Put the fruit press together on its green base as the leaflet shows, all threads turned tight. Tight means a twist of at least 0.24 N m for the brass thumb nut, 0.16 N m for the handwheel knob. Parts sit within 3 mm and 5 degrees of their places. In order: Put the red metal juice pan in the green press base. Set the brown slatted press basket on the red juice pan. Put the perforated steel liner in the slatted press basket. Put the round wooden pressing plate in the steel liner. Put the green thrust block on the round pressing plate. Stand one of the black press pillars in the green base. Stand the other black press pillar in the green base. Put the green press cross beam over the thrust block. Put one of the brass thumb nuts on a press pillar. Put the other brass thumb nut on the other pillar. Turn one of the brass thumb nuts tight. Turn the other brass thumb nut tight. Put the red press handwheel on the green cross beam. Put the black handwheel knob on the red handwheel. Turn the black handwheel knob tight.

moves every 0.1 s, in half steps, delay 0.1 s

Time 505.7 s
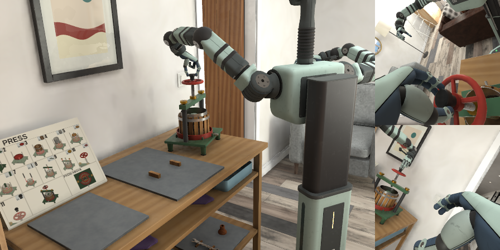C517 R650570712436575482425443533060t513503605i520576605m505576605r492534555e731566653 L502563673500600500404500472030t511482604i520440605m505440605r492464547e514518605

L498498498500388502500i500497500m501496500r500501504e472506411
L500498500502388502500r500501505
L500498500502390502500m500501500r500501504
L500498500502390500500r500501504e500500465
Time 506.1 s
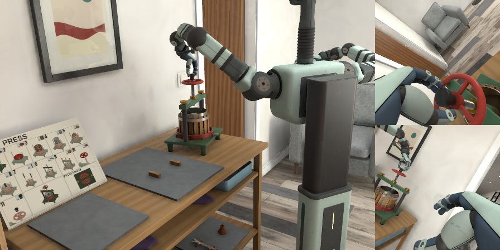C517 R650570712436575482425443533060t513503605i520576605m505576605r492534555e731566653 L502563673500600499456499410041t512487604i520434605m506434605r492465552e509518586

L500498500502388500500e498502498
L498498498502390502500e507494530
L498498498502390502500
L500498500502390502500
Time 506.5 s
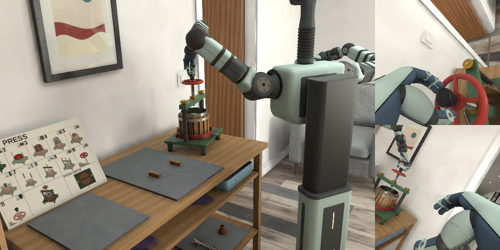C517 R650570712436575482425443533060t513503605i520576605m505576605r492534555e731566653 L502563673501600499536499407041t512487604i520435605m505434605r492466555e509518584

L502498498500388502500e602428586
L502500498500390502500t500498500i500502500m500501500e632430598
L499498496502388502500t500495500i500505500m500505500e644454611
L497500495502396502500i500505500e629490614
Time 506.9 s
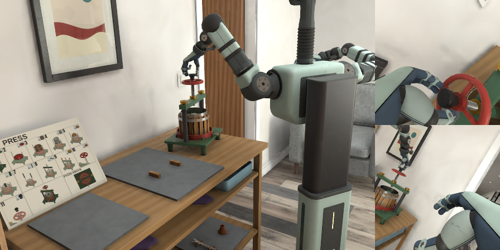C517 R650570712436575482425443533060t513503605i520576605m505576605r492534555e731566653 L502563673501600499593499463040t512487604i520435605m505434605r492466555e528504601

L498498498502436502500t500496500i500505500m500505500
Lt500496500i500505500m500505500
L495500493500504500500m500504500
L496500491500512500500t500499500
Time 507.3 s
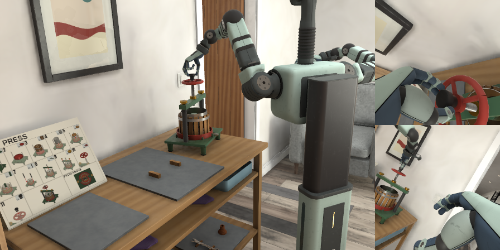C517 R651570712436574482425443533060t513503605i520576605m505576605r492534555e731566653 L502563674500600500599500512029t512482604i520441605m505441605r492466555e545503615

L499498494500530500500t501486497i499506498m500505498r500500499
L498500498500548500500t502471491i499513496m499511495r500500497
L498500498500558498500t503464485i498517493m499514493
L497498495500564498500t502468487i498516494m499512495
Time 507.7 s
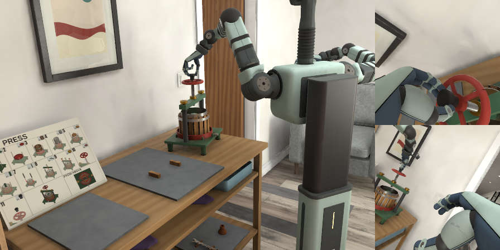C517 R651570712436575482425443533060t513503605i520576605m505576605r492534555e731566653 L502563673500600500600500491024t514481604i520444605m505445604r492466554e542501609

L497498495500578498500t501470488i498517494m500513495r500500498
L496498497500596498500t500474491i499514496m500512496r500500498e425516411
L499500496500606498500t500480493i499511497m500509497r500500498e402542414
L499500496500608498500t499485496i498509498m500506498r500500498e399562432
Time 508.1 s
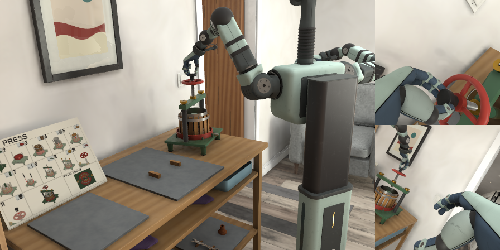C517 R651570712436575482425443533060t513503605i520576605m505576605r492534555e731566653 L502563673501600499579499438023t514480604i520444605m505444604r492466551e530501592

L499500496500606500500t499490498i498507499m500504499r500500498e411570455
L501500496500608500500t498493499i499506499m500503499r500500498e420572481
L499502496498608500500t498495499i500505499m500502500r500499498
L499502496498608498500t498497499i500504499m500502500r500499499
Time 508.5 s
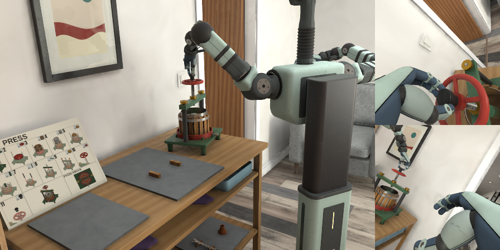C517 R650570712436575482425443533060t513503605i520576605m505576605r492534555e731566653 L502563673500600499511499401025t514480605i520442606m505443605r492466549e511515581

L499502494498610498500r500499501
L499502494500610498500t499495499i499507499m500504499
L499504494500608498500t500491498i499509498m500506498r500499500
L499502494500608500500t501486497i499511497m500508497
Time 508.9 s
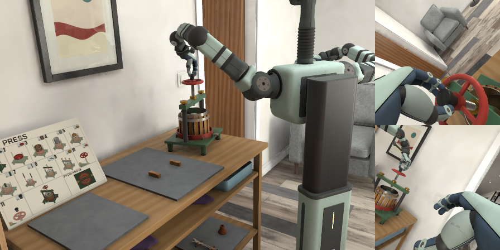C517 R650570712436575482425443533060t513503605i520576605m505576605r492534555e731566653 L502562673500600500436500423025t513480604i520442606m505443605r492465549e510517590

L499502494500608500500r500499498
L498502491498602500500t501487497
L498502491498564500500t501488497i498509498m500506498
L498502491498526500500t502489497
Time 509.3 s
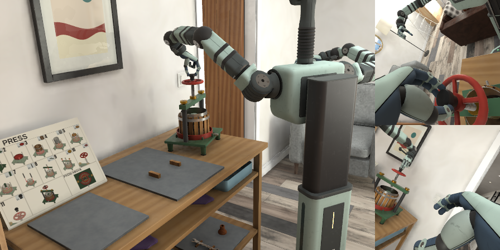C517 R651570712436575482425443533060t513503605i520576605m505576605r492534555e731566653 L502562673499600500401499489024t512480604i520443605m505443605r492464547e516518610

Li499508498
Lt502489498
Lt502492499i500506499m500504499
L497502493500502498500t501497500i499502500m500501500
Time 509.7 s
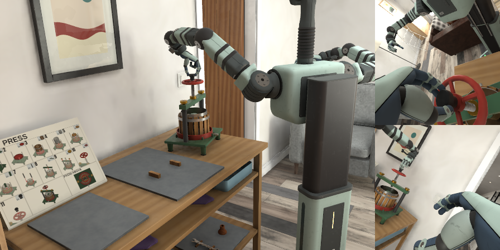C517 R651570712436575482425443533060t513503605i520576605m505576605r492534555e731566652 L502562673499600499400499500024t512480604i520444605m505444605r492464547e516519613

L497502493500506498500t501500500i499500500m500499500
L497502493500508500500t501500500i500499500
L497502493500500500500t500501500i500499500m500499500
L497502495502458500500t500501500i500499500m500499500
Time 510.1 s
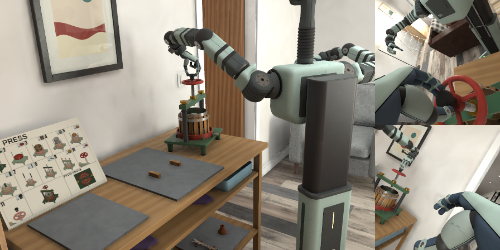C517 R650570712436575482425443533060t513503605i520576605m505576605r492534555e731566653 L502562673500600500400500503027t512481605i519442606m505442605r492464547e516520614

L497502495502414500500t500503500i500497500m500497500
L497498495502394500500t500506500i500492499m500493500r500501502
L497498495500388500500t501505500i500492499m501493500r500501504
L498498498500390502500i500496500r500501504e474508412
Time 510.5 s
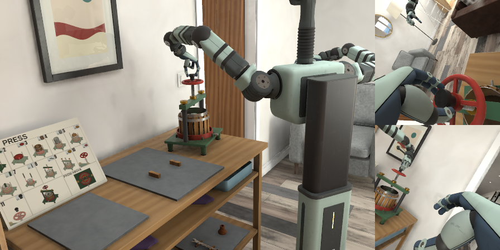C517 R650570712436575482425443533060t513503605i520576605m505576605r492534555e731566653 L502563673500600500412500453034t512484605i519438606m505438605r492464547e513517600

L498498500502388502500m501499500r500501505
L498498500502390502500m500501500r500501504
L500498500502390502500r500501504e500500467
L500498500502388502500e498502500
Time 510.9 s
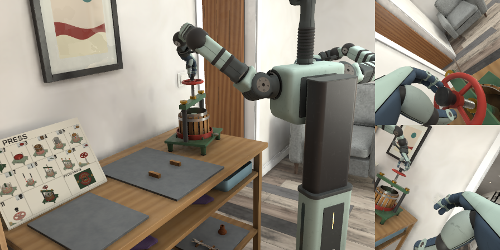C517 R650570712436575482425443533060t513503605i520576605m505576605r492534555e731566653 L502563673500600499475499403041t513487605i519434606m506434605r492466553e508518583

L500496498502388502500e505494529
L498498498502392502500
L500500500502390502500e566442570
L502500500502390500500e604428585
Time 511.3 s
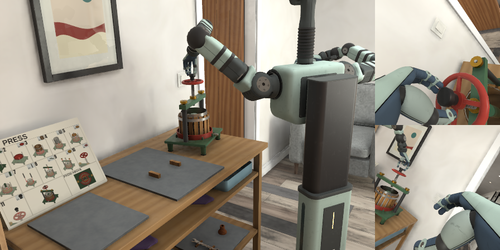C517 R650570712436575482425443533060t513503605i520576605m505576605r492534555e731566653 L502563673500600499554499416041t513487605i519434606m505434605r492466556e511516587

L502498498502390500500t500498500i500503500m500502500e628434596
L501498496500390502500t500495500i500506500m500505500e640456612
L499500496500398502500m500505500e627488614
L496498497502438502500t500495500i500506500m500505500
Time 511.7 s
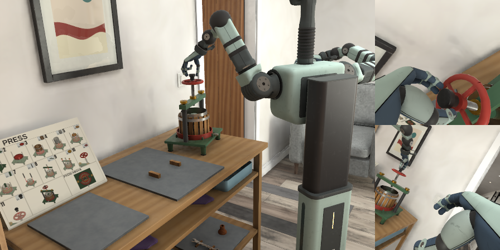C517 R651570712436575482425443533060t513503605i520576605m505576605r492534555e731566653 L502563673501600499599499484037t513486605i519437606m505437605r492466556e536502607

Lt500496500i500505500m500505500
L495500493500504500500t500496500
L496500491500512500500t500496499i500503499m500501499
L499500496500530500500t501485496i500507498m500505498r500500498
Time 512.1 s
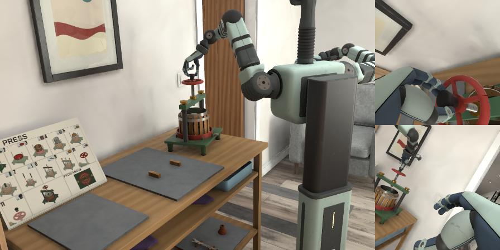C517 R651570712436575482425443533060t513503605i520576605m505576605r492534555e731566653 L502563673500600500599500511028t513483605i519443606m505442605r492466556e545503615

L498500498500548500500t501475492i499511496m500509496
L499498496500558498500t501474491i499513496m500509496r500500497
L497498495500562498500t501475492i498514496m499510497
L497498495500578498500t500476493m499509497r500500498
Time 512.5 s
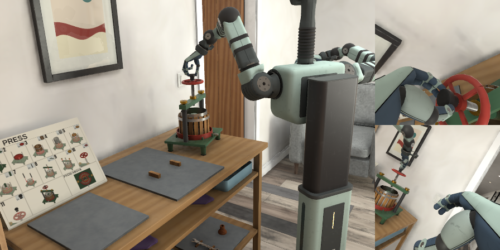C517 R651570712436574482425443533060t513503605i520576605m505576605r492534555e731566653 L502563673500600500598500480024t514480604i520444605m505444604r492466553e540500605

L499498496500596498500t500478493i498512496r500500498e425518411
L499500496500604498500t499483495i499509497m500506498r500500498e404542415
L499500496500608498500t499488497i499507498m501504499r500500498e399562430
L499500496500608500500t498492498i499506499m501502499r500500498e409572454
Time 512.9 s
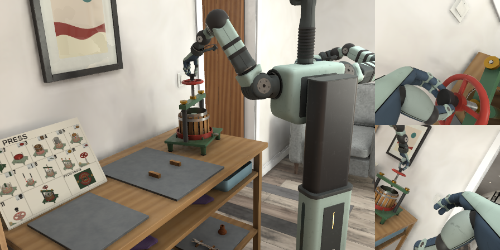C517 R650570712436575482425443533060t513503605i520576605m505576605r492534555e731566653 L502563673501600499565499424024t514480604i520443605m505444604r492466551e525504587

L499500496500606500500t498495499i499505499m500502499r500500498e422572481
L499500496498606498500t498496499m500502499r500499499
L499500496498608498500t498494499i499508498m500504499
L499502494500610500500t499489497i499510497m500506498
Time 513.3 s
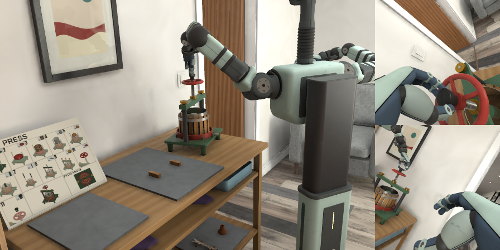C517 R650570712436575482425443533060t513503605i520576605m505576605r492534555e731566653 L502563673500600499492499400025t514480604i520442606m505443605r492466549e509517582

L499502494500606500500t500485496i498512497m500508497r499499499
L500502492498608498500t500484496
L500502492498608498500t501484496i498512497m500509497
L500502492500608500500r500499499
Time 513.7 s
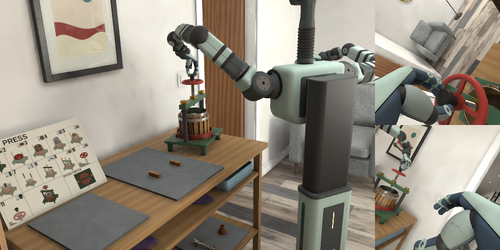C517 R651570712436575482425443533060t513503605i520576605m505576605r492534555e731566653 L502563673500600500422500437024t512479604i520443606m505443605r491465548e511517595

L500500492500602500500t502485496
L498502491498564500500t502486496i499511497m500508497
L498502491498524500500t503487497i499509498m500507498
Lt502488497m500506498
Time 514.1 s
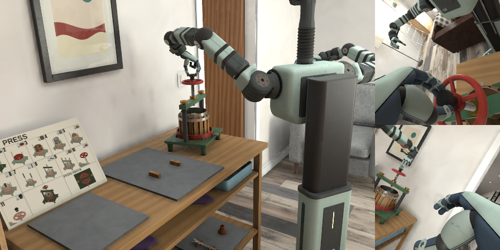C517 R651570712436575482425443533060t513503605i520576605m505576605r492534555e731566653 L502563673500600500400500498024t512480604i520443605m505443604r491464547e516519612

hold
Lt502491498i499506498m500505498
L498500491500502500500t501497500i500502500m500502500
L497500493500506500500t501500500i500499500m500499500
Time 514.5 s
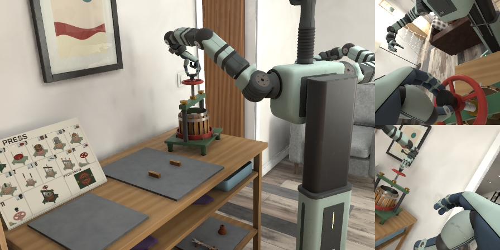C517 R651570712436575482425443533060t513503605i520576605m505576605r492534555e731566652 L502563673499600500400499500024t511480604i519443606m505443604r491464547e516519613

L497502493500508500500t501500500
L497502493500500500500t501501500i500499500m500499500
L497500495500458500500
L497500495500412500500t500503500i500497500m500498500
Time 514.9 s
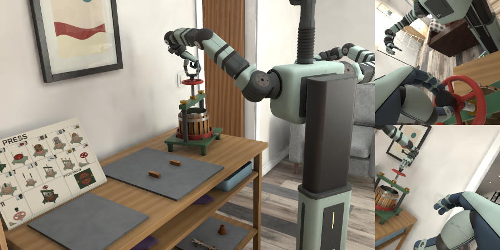C517 R650570712436575482425443533060t513503605i520576605m505576605r492534555e731566653 L502563673499600500400499502028t512481604i520441606m505441605r491464547e516520613

L497500495502392500500t500506500i500492500m500494500r500501502
L497498495502390500500i500491499m500493500r500501504
L496498497502390500500t501503500i500496499m500494500r500501504e472510411
L498498500502390502500m500499500r500501505
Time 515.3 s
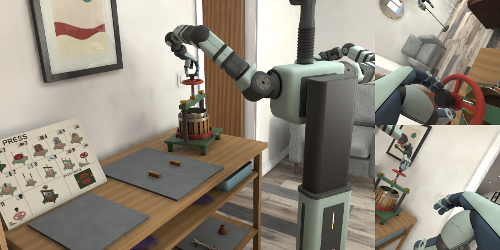C517 R650570711436575482425443533060t513503605i520576605m505576605r492534555e731566653 L502563672500600499424500436039t512486604i520434606m505435605r491465549e511516594

L500498500502388502500r500501504
L502496500502388502500r500501504e498500467
L500498500502390500500e496504501
L498498498502390500500e504494531
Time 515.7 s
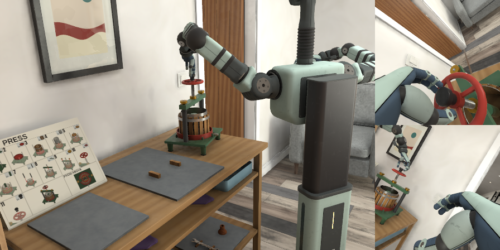C517 R650570712436575482425443533060t513503605i520576605m505576605r492534555e731566653 L502563673500600499496499400041t513487604i520434605m505434605r491466554e508518581

L498498498502388502500
L500498500500390502500e568440570
L502500500500390502500e602428586
L502500498500390502500t500498500i500501500m500502500e628434598
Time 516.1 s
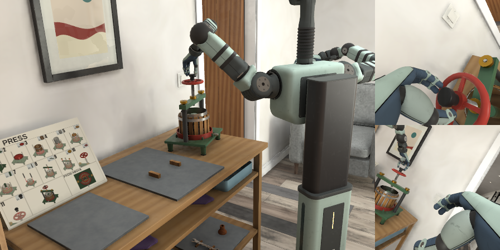C517 R650570712436575482425443533060t513503605i520576605m505576605r492534555e731566653 L502563673501600500563499422041t513487604i520434605m505434605r491466556e515512591

L501500496502390502500t500495500i500505500m500505500e640458610
L497498495502396502500e631488612
L496498497502436502500t500496500i500504500m500505500
Lt500496500i500504500m500505500
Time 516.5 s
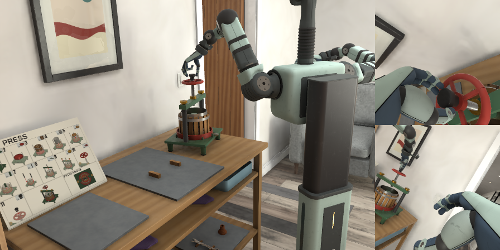C517 R651570712436574482425443533060t513503605i520576605m505576605r492534555e731566653 L502563672501600500600499503033t513484604i520437605m505438605r491466556e543503612

L495500493500504500500t500496500i500504500
L496498491500514500500t500501500i500504500
L499498496500530500500t500490498m500503499r500500499
L500500498500548500500t501476493i499508498m500509496r500500497
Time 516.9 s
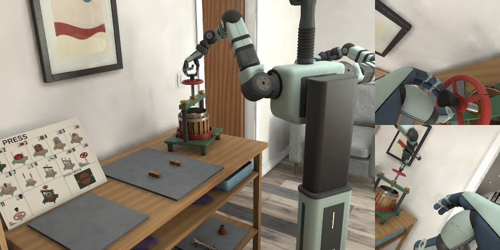C517 R650570712436575482425443533060t513503605i520576605m505576605r492534555e731566653 L502563673500600500600500509029t513483605i520442605m505443605r491466556e545502614

L498500498500558498500t503466487i498513496m499513494
L496500497500562498500t502470489
L496500497500576498500i499514496m500513495r500500498
L496500497500596498500t501474491i499513496m500512496r500500498e425518411
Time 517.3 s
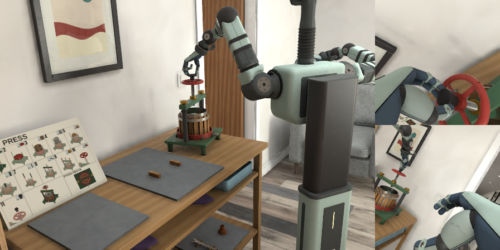C517 R651570712436575482425443533060t513503605i520576605m505576605r492534555e731566653 L502563673500600500595500468023t514479604i519443605m504444604r491466553e538500601

L497500495500604498500t500478493i500510497m500510497r500500498e403542412
L499500496500606498500t500484496i499507499m500507498r500500498e397562430
L498500498498606498500t499489497i499505499m500505498r500499498e409570454
L500500498498608500500t499493498i499504499m500504499r500499498e422572481
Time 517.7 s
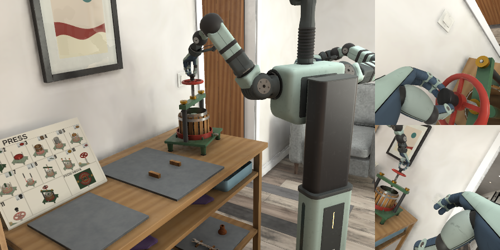C517 R650570712436575482425443533060t513503605i520576605m505576605r492534555e731566653 L502563673500600500548500413023t514479604i520442605m505444605r491466550e519508584

L501502496498606500500t498495499i500503499m500503499r500499498
L499502496498604498500i500504499
L501502494498608498500t499491498i499507498m500506498
L501502494498608498500t499486496i499510498m500509497r500499500
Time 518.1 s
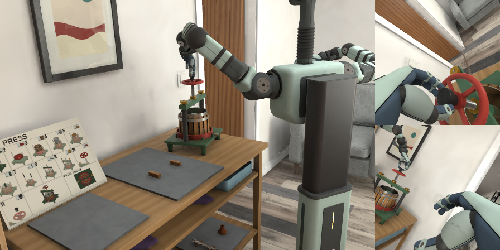C517 R650570712436575482425443533060t513503605i520576605m505576605r492534555e731566653 L502563673500600500472500404025t514479604i520441605m505443605r491465548e509518583

L501502492498606500500t500484496i499511498
L501502492498606500500t501483495m500510496r500499499
L500502492498608500500t501484495i499510497
L500502490498600500500t502486496i499508497m500508497
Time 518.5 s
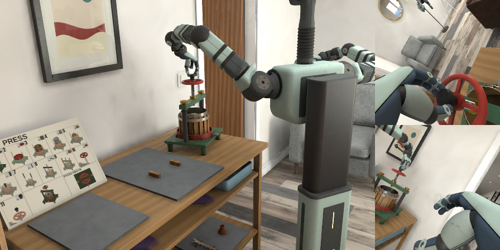C517 R650570712436575482425443533060t513503605i520576605m505576605r492534555e731566653 L502563673500600501417500445024t512479604i520442605m505443605r491464548e513517600

L500502490498564500500t502488497i499507498
Lt503488497
Lt503484496i499508498m500509497
Lt504482495i499509498m501510497
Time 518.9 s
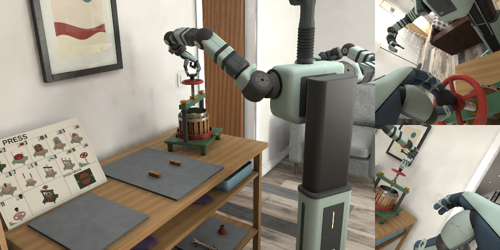C517 R651570712436575482425443533060t513503605i520576605m505576605r492534555e731566653 L502563673500600501400500500024t511479604i520442605m504443605r491464547e516519612

L498502491498500500500t503487497i499507499m501508498
L500502492498502500500t501496499i500502499m500503499
L500502492498504500500t500501500i500499500m499500500
L498502491498506502500m499499500
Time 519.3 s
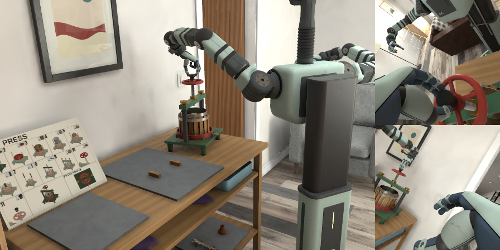C517 R651570712436575482425443533060t513503605i520576605m505576605r492534555e731566652 L502563673500600501400500501024t511480604i520443605m505443605r491464547e516520613

L497502493498498502500t501501500i500499500m500499500
L499502496498456500500i500499500m501499500
L499502496500412500500t501503500i500497500m501497500
L497500495500392502500t501506500i500493500m500493500r500501502
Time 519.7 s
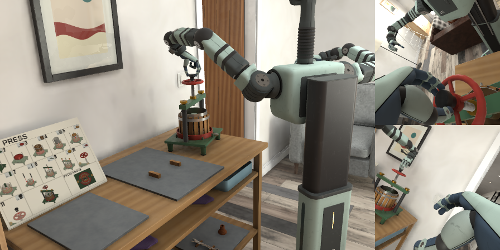C517 R651570712436575482425443533060t513503605i520576605m505576605r492534555e731566653 L502563673500600500400500491028t511481604i520441605m504441605r491464547e515519610

L497498495500390502500m501493499r500502505
L498498498500390500500t501504500m501495500r500502506e472510411
L500498500502388500500t501501500i500499500m501499500r500501505
L500498500502388502500r500501504
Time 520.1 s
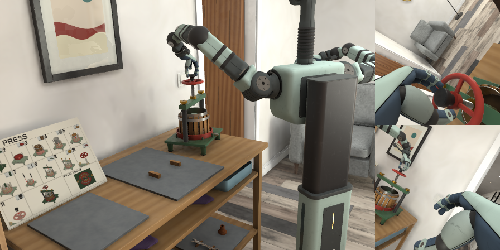C517 R650570711436575482425443533060t513503605i520576605m505576605r492534555e731566653 L502563672501600499438500422040t512487604i520434605m505433605r491466551e510517590

L500496500502390502500e500500469
L500496500502388502500e498504500
L498498498502390502500e505494529
L498498498502390502500
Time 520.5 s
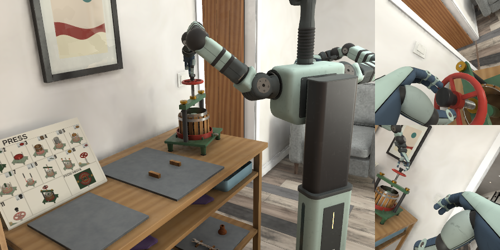C517 R650570712436575482425443533060t513503605i520576605m505576605r492534555e731566653 L502563673501600499516499401040t512487604i520434605m506434605r491467555e508519582

L500498500502392502500e566442570
L502500500500390502500e602428585
L502500498500390500500t500498500i500501500m500501500e628434598
L501500496502390502500t500495500i500505500m500505500e640456610
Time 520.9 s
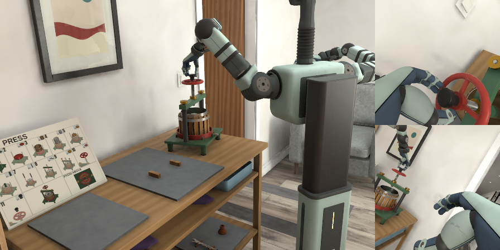C517 R650570712436575482425443533060t513503605i520576605m505576605r492534555e731566653 L502564673501600499583499445040t512487604i520434605m506434605r491467555e521508595

L497500495502398502500e629488612
L496498497502438502500t500496500i500504500m500505500
L496498497t500497500i500504500m500504500
L495500493500502500500t500497500i500504500m500504500
